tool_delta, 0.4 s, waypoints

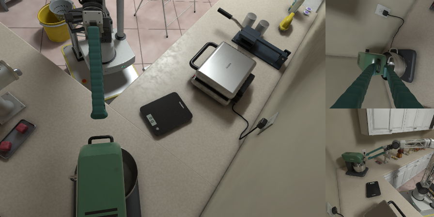R -100 684 346, 13 46 -88, -7 89 45, 28. Camera 1010, 13 87 47, 99 -15 0

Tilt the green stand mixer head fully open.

R501499555500500500492
